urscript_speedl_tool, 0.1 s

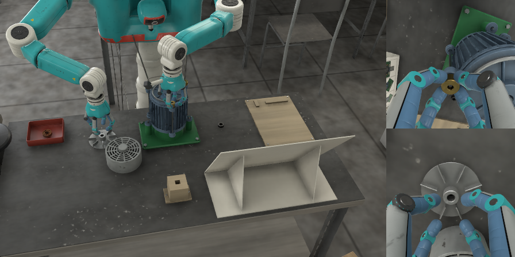R -304 1053 1112, 0 100 0, 98 0 -18, 38, tips 0 -25 123, 26 0 123, 0 26 123, -25 0 123. L -39 900 1080, 0 100 0, -96 0 26, 16, tips 0 15 123, 15 0 123, 0 -15 123, -15 0 123. Base. Camera 1118, 2 69 73, 100 -4 0

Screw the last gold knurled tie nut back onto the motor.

speedl(in_tool([0.000, 0.000, 0.000, 0.00, 0.00, 0.00]), a=5) # right
rq_move(179) # right
set_thumb([0.000, 0.000, 0.000]) # right
set_index([0.000, 0.000, 0.000]) # right
set_middle([0.000, 0.000, 0.000]) # right
set_ring([0.000, 0.000, 0.000]) # right
speedl(in_tool([0.001, 0.000, -0.009, 0.01, -0.02, 2.04]), a=5) # left
rq_move(253) # left
set_thumb([0.000, -0.009, -0.010]) # left
set_index([-0.009, 0.000, -0.018]) # left
set_middle([0.000, 0.016, -0.019]) # left
set_ring([0.017, 0.000, -0.009]) # left
set_base([0.000, 0.000, 0.00])
